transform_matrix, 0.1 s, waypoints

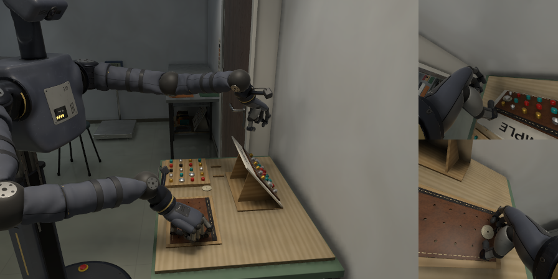R 587 -156 15, 1 16 -99, 100 5 2, 30, tips 15 15 107, 16 77 107, 6 43 73, -10 40 63, -21 39 58. L 738 234 213, 0 1 -100, -53 -85 -1, 29, tips 16 -17 107, 16 -78 108, 6 -44 74, -10 -40 66, -21 -39 60. Base. Camera 782 -857 625, -19 90 -39, 98 21 1
right matrix: -0.048 0.999 0.014 0.587 0.986 0.046 0.160 -0.156 0.159 0.022 -0.987 0.015; gripper: 0.030; thumb: 0.015 0.015 0.107; index: 0.016 0.077 0.107; middle: 0.006 0.043 0.073; ring: -0.010 0.040 0.063; little: -0.021 0.039 0.058
left matrix: 0.847 -0.531 0.000 0.738 -0.531 -0.847 0.006 0.234 -0.003 -0.005 -1.000 0.213; gripper: 0.029; thumb: 0.016 -0.017 0.107; index: 0.016 -0.078 0.108; middle: 0.006 -0.044 0.074; ring: -0.010 -0.040 0.066; little: -0.021 -0.039 0.060
base: 0.000 0.000 0.000

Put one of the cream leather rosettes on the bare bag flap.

right matrix: -0.051 0.999 0.019 0.586 0.987 0.047 0.152 -0.155 0.151 0.027 -0.988 0.013; gripper: 0.031; thumb: 0.016 0.014 0.106; index: 0.016 0.077 0.108; middle: 0.006 0.044 0.074; ring: -0.010 0.040 0.065; little: -0.021 0.039 0.060
left thumb: 0.016 -0.016 0.107; index: 0.016 -0.077 0.108; ring: -0.010 -0.040 0.065
base: 0.000 0.000 -0.001
